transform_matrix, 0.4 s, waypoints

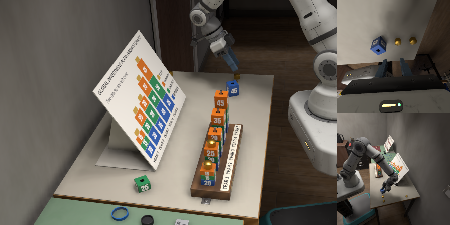R 306 -302 95, -48 17 -86, -32 -95 -1, 36. Base. Camera 594 1162 861, -2 -84 -54, -99 8 -8
matrix: 0.821 -0.316 -0.475 0.306 -0.267 -0.949 0.169 -0.302 -0.504 -0.012 -0.864 0.095; gripper: 0.036
base: 0.000 0.000 0.000

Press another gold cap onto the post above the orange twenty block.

matrix: 0.823 -0.310 -0.475 0.301 -0.266 -0.951 0.160 -0.319 -0.501 -0.005 -0.865 0.060
